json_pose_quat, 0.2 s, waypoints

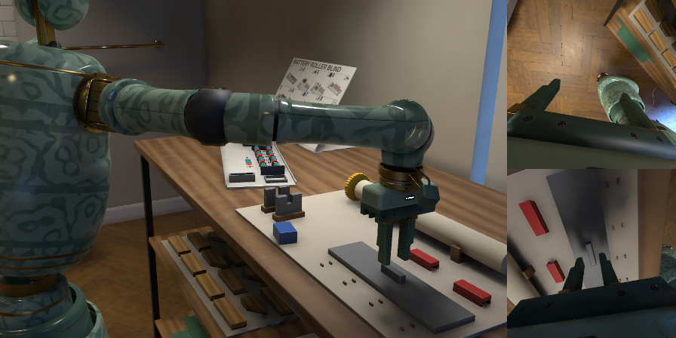R 195 -799 62, 1 0 -100, -87 49 0, 29. L 361 381 128, 0 0 -100, 0 -100 0, 110. Base. Camera -546 -1059 442, 77 56 -30, 59 -81 -1
{"right": {"position": [0.195, -0.799, 0.062], "rotation": [0.004, -0.504, 0.864, 0.000], "gripper": 0.029}, "left": {"position": [0.361, 0.381, 0.128], "rotation": [0.000, -1.000, 0.000, 0.000], "gripper": 0.110}, "base": [0.000, 0.000, 0.000]}

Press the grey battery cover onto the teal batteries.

{"right": {"position": [0.196, -0.801, 0.062], "rotation": [0.001, -0.506, 0.863, -0.001]}}
